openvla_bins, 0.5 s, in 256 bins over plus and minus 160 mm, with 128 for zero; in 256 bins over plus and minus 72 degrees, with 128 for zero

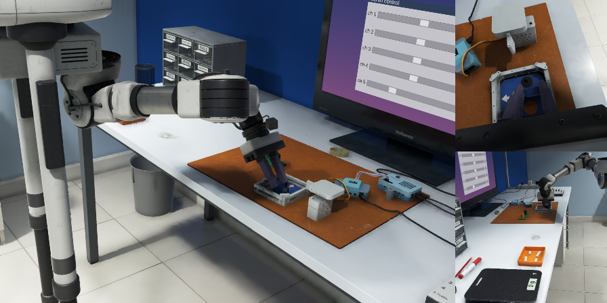R 130 75 1327, 41 90 -11, -71 24 -66, 27. Base. Camera 1384, 5 -92 -40

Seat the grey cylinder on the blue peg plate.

128 126 127 128 128 128 94 128 128 128
